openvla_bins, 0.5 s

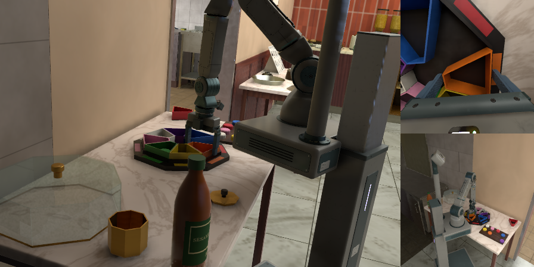R 2 51 1451, -9 95 30, 82 25 -52, 107. Base. Camera 541, 8 -95 -31

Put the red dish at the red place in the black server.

129 119 125 129 129 126 248 128 128 128
